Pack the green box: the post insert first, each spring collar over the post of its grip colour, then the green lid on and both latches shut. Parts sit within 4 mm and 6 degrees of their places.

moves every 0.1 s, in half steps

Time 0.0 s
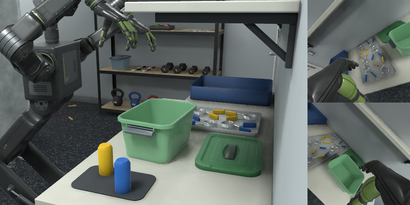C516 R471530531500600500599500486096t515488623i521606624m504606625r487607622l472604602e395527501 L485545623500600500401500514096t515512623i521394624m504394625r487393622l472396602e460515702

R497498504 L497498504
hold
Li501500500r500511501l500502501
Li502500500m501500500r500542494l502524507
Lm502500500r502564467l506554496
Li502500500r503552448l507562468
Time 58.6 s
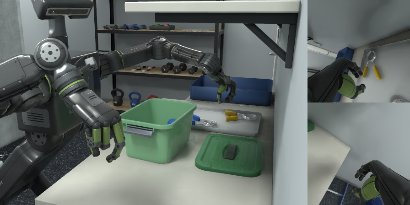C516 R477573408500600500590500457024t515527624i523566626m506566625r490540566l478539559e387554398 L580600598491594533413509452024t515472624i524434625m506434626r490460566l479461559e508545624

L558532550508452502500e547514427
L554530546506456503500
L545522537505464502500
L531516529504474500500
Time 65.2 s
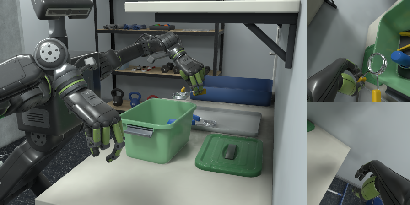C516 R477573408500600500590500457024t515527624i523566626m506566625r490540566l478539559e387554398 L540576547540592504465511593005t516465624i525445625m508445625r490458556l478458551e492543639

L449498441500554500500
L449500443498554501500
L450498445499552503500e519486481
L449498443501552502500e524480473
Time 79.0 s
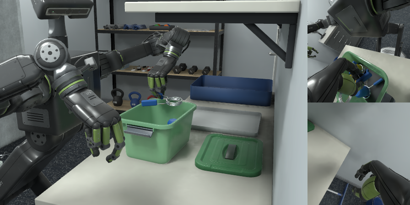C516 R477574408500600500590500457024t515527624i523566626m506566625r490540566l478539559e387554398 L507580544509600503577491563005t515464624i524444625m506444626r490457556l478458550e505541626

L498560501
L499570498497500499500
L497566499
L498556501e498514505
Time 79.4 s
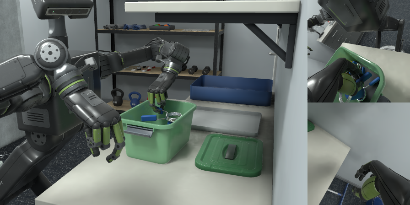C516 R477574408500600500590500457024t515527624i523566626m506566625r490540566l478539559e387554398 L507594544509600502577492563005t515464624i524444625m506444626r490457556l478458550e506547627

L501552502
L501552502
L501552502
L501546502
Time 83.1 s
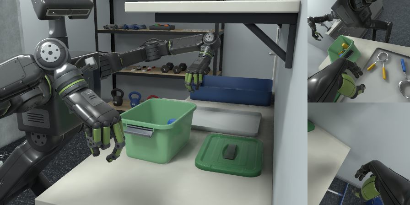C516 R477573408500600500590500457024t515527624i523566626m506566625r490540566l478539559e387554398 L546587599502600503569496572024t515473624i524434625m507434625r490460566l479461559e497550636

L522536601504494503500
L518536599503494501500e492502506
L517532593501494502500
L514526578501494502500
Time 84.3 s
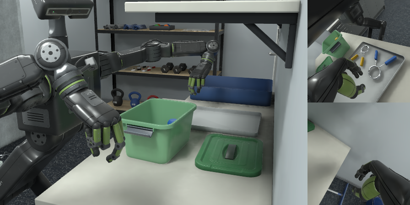C516 R477574409499600500590501457024t515527624i523566626m506566625r490540566l478539559e386554398 L550597627500600505565496576024t515473624i524434625m507434625r490460566l479461559e497550636

B469501501
L487494505 B457502501
B450502502
B451501502
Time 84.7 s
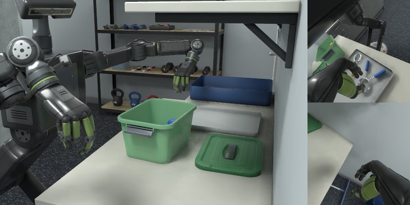C516 R458573417500600500591500458024t515527624i523566626m506566625r490540566l478539559e370554404 L530596636500600505564496577024t515473624i524434625m507434625r490460566l479461559e480550644

B459501501
B474501501
B489500501
hold
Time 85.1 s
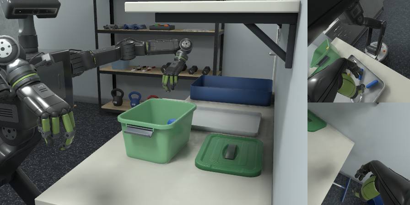C516 R449573420500600500591500458024t515527624i523566626m506566625r490540566l478539559e360553409 L521596639500600505564496577024t515473624i524434625m507434625r490460566l479461559e469550647

hold
hold
hold
hold
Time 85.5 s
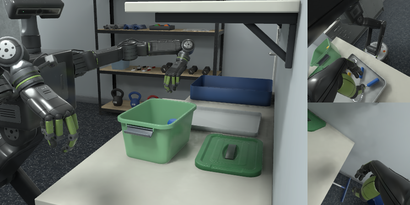C516 R450573420500600500591500458024t515527624i523566626m506566625r490540566l478539559e360554408 L522597639500600505564496577024t515473624i524434625m507434625r490460566l479461559e469550648

hold
hold
hold
hold
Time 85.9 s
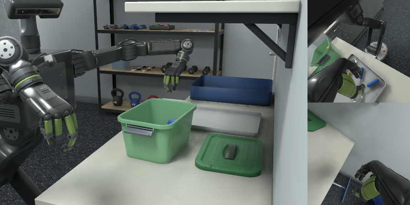C516 R450573420500600500591500458024t515527624i523566626m506566625r490540566l478539559e360554408 L522597639500600505564496577024t515473624i524434625m507434625r490460566l479461559e468550648

L499504498
L499514498
L499532498
L500544500
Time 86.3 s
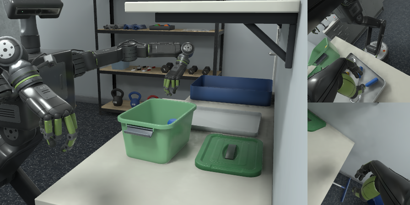C516 R450573420500600500591500458024t515527624i523566626m506566625r490540566l478539559e360554408 L522602639500600505564496577024t515473624i524434625m507434625r490460566l479461559e469551648

L502540499
L502528499
L499514498499502498500
hold
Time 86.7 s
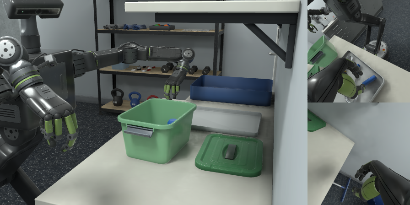C516 R450573420500600500591500458024t515527624i523566626m506566625r490540566l478539559e360554408 L522608638500600505565496576024t515473624i524434625m507434625r490460566l479461559e469553648

L497498499500500500500
hold
hold
L500510500
L498522501
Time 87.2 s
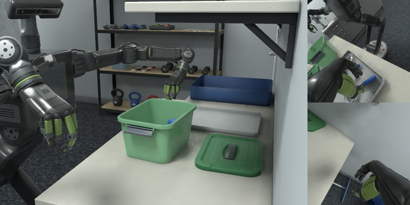C516 R450573420500600500591500458024t515527624i523566626m506566625r490540566l478539559e360554408 L522609638500600505565496576024t515473624i524434625m507434625r490460566l479461559e469554647

L498532501
L498534501
L498530501
L498524501
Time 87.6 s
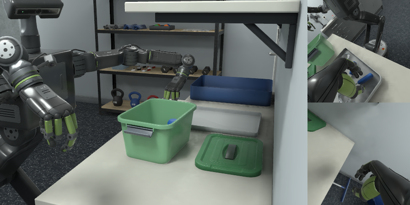C516 R450573420500600500591500458024t515527624i523566626m506566625r490540566l478539559e360554408 L522616639500600505565496576024t515473624i524434625m507434625r490460566l479461559e470556647

L498514501502498499500
hold
L497498499500500500500
L499496498t500495500i500505500m500505500
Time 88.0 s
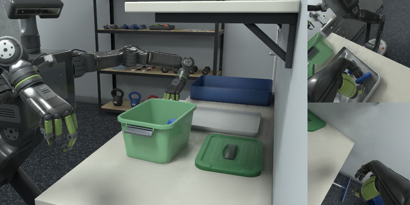C516 R450573420500600500591500458024t515527624i523566626m506566625r490540566l478539559e360554408 L522618639500600506564496577024t515473624i524434625m507434625r490460566l479461559e470557647

hold
Lt500495500i500505500m500505500
Lt500495500i500505500m500505500
Lt500496500i500505500m500505500
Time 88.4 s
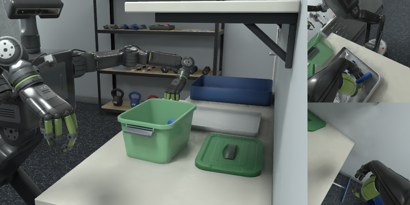C516 R450573420500600500591500458024t515527624i523566626m506566625r490540566l478539559e360554408 L522618639500600505564496577012t515467624i524439625m507440625r490460566l479461559e470557647

Lt500496500i500505500m500505500
Lt501500500i500506500m499500500
Lt501494498i499503499m499503498
Lt502484494i498506497m499507496r500500498l500499498
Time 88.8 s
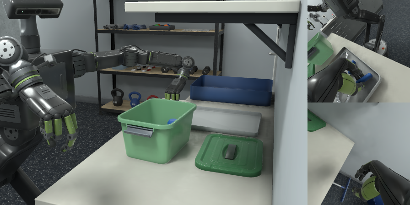C516 R450573420500600500591500458024t515527624i523566626m506566625r490540566l478539559e360554408 L522618639500600505564496577009t515467625i524444626m506442625r490460566l479461559e470557647

Lt503474489i497510495m499512494r500500497l500500497
Lt503473489i497512495m499512494l501500497
Lr500500497l501499497
Lm500512494r500500497l501499498
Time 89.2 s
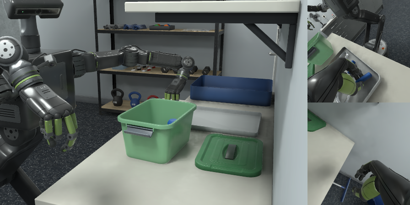C516 R450573420500600500591500458024t515527624i523566626m506566625r490540566l478539559e360554408 L522618639500600505564496577006t515464624i523443625m505443625r490460563l479461556e470557647

Li498513495l500500498
Lr500500497l500500498
L498494501
L497478499
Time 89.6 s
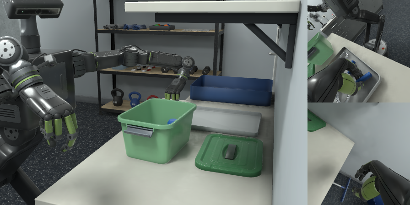C516 R450573420500600500591500458024t515527624i523566626m506566625r490540566l478539559e360554408 L522618639500600505564496577005t515464624i523443625m506443625r491460559l479460553e470557647

L495456496r499499498l500499498
L488438477500502500500e483476511
L475428457500504500500
L465430437500504500500t502476490m499513494r500499498l500499499
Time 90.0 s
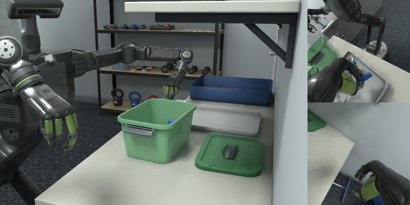C516 R450573420500600500591500458024t515527624i523566626m506566625r490540566l478539559e360554408 L520606634500600505565496576005t515463624i523443625m507443625r490459557l479459552e466553650

L460436424500504500500
L457440419500506500500
L457440419498506501500r500498499
L458442416498506501500
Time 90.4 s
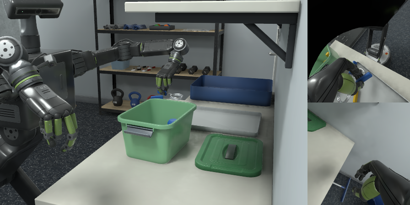C516 R450573420500600500591500458024t515527624i523566626m506566625r490540566l478539559e360554408 L511593617501600506568495573005t515463624i523443625m507443626r490458556l478458551e462551653

L460444412498506501500e505480493
L466450410498506501500
L472454404498506501500
L481462399498506501500
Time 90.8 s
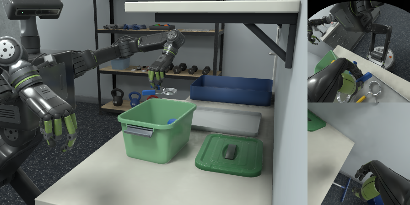C516 R450573420500600500591500458024t515527624i523566626m506566625r490540566l478539559e360554408 L504582597501600505572495570005t515463624i523443625m507443626r490457556l478458551e465547650

L489470397498506501500
L497480395498504501500
L503486394498504501500e549470438
L509492393498506501500e548470429
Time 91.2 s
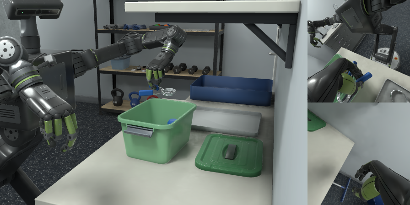C516 R450573420500600500591500458024t515527624i523566626m506566625r490540566l478539559e360554408 L503577573501600505574496567005t515463624i523443625m507443626r490457556l478458551e476541638

L512496394499506498500e547476423
L512500399499506498500m498514493e544484420
L512498408e537488424
L508500430497504499500e525496441
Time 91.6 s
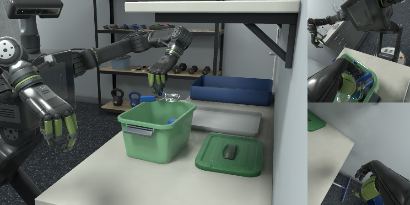C516 R450574419500600500591500458024t515527624i523566626m506566625r490540566l478539559e360554408 L507577551501600505577496563005t514463624i523443625m505443626r490457556l478458551e485537621

L505500454e518498457
L502498478e508498477
Le502498495
hold
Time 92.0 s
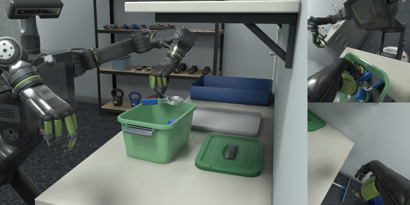C516 R450574419500600500591500458024t515527624i523566626m506566625r490540566l478539559e360554408 L508578544501600505578496562005t514463624i523443626m504443626r490457556l478458551e488536615

hold
hold
hold
L497498504
L498498505
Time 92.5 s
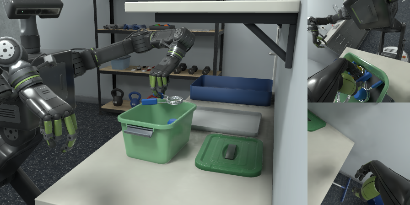C516 R450574419500600500591500458024t515527624i523566626m506566625r490540566l478539559e360554408 L507578544501600505578496562005t514463624i523443626m504443626r490457556l478458551e488536615

hold
hold
hold
L498514501
L496532502
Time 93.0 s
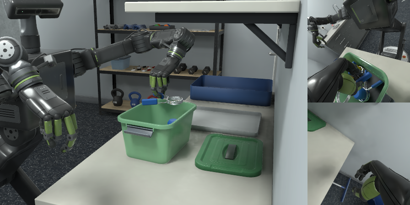C516 R450574419500600500591500458024t515527624i523566626m506566625r490540566l478539559e360554408 L508579544502600504578496562005t514463624i523443626m504443626r490457556l478458551e488537616

L496550502t501477490
L496558502498500501500
L496558502e504518503
L497550504e502514504
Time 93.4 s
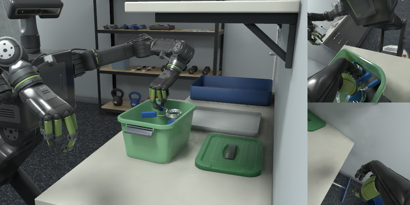C516 R450574419500600500591500458024t515527624i523566626m506566625r490540566l478539559e360554408 L507591544501600504578497562005t514463624i523443625m504443626r490457556l478458551e488542617

L496542502500500500500
L499540503
L499538503
L500532504
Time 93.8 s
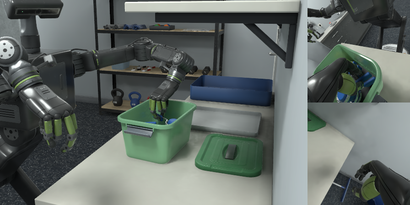C516 R450574419500600500591500458024t515527624i523566626m506566625r490540566l478539559e360554408 L507601544501600504578497562005t514463624i523443625m504443626r490457556l478458551e489546617

L500528504
L499522503
L498512501
hold
